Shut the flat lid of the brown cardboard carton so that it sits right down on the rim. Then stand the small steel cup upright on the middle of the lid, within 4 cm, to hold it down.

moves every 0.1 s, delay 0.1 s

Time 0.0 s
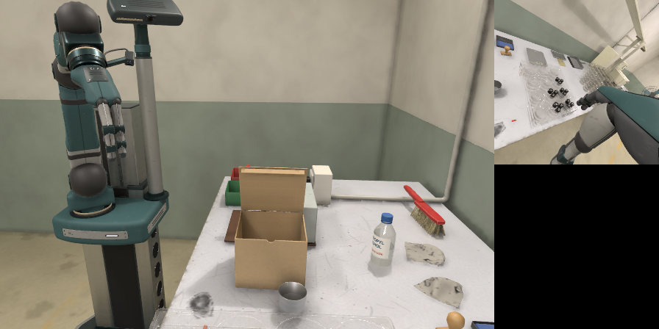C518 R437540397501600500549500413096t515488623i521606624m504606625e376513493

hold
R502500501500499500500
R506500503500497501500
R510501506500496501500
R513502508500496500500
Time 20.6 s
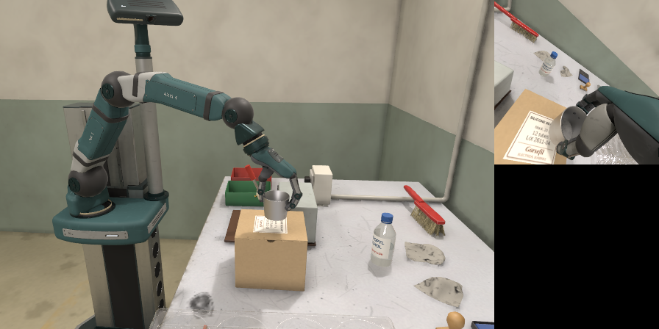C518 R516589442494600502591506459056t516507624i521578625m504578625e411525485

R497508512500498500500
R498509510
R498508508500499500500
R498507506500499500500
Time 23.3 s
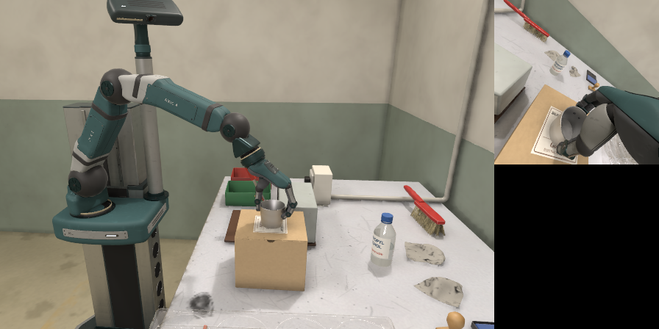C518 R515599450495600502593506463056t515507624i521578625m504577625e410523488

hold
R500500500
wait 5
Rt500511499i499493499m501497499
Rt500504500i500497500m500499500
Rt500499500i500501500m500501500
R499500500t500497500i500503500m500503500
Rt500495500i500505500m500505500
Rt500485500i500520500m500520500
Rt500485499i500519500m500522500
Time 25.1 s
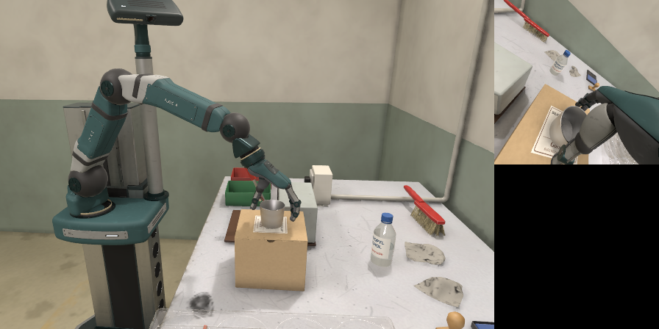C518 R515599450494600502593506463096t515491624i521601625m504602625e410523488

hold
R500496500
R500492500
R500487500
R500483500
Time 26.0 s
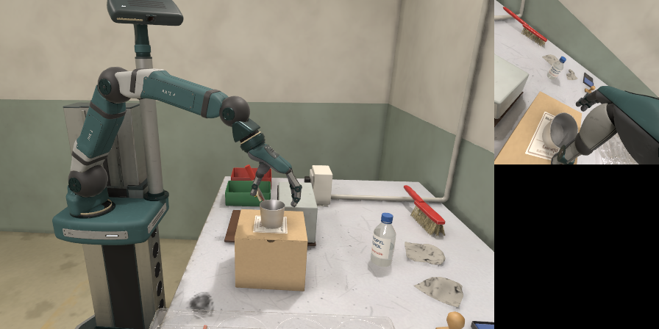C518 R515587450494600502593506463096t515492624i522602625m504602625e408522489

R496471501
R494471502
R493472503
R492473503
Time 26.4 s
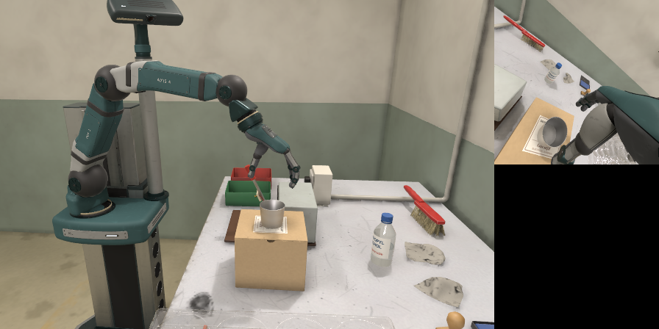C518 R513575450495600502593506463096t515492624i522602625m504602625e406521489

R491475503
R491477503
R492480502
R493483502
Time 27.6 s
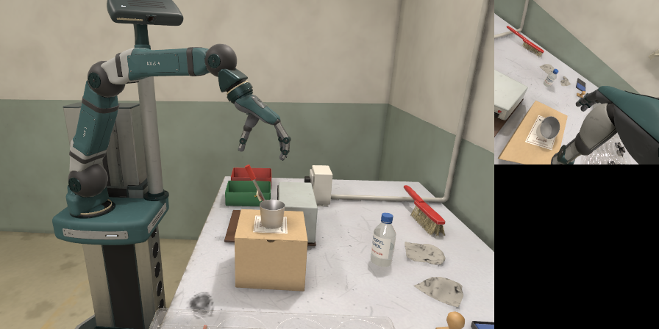C518 R507559452494600502593506463096t515492624i522602625m504602625e400518492

hold
hold
hold
hold
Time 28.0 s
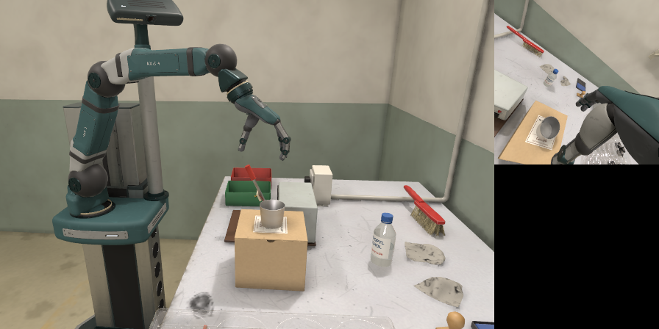C518 R507559452494600502593506463096t515492624i522602625m504602625e400518491

done
